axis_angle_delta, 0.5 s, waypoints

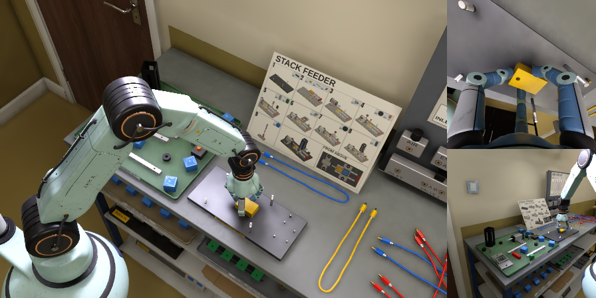R 406 -278 940, -1 -5 -100, -4 -100 5, 37, tips 0 -24 145, 24 14 145, -24 14 146. Base. Camera -181 -621 2104, 49 35 -80, 57 -82 -1

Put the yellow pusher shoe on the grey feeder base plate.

position: -0.1 0.0 -0.1; rotation: 0.41 0.91 0.02 0.2; gripper: 4.2; thumb: 0.0 -0.3 0.0; index: 0.3 0.2 0.0; middle: -0.3 0.1 0.0
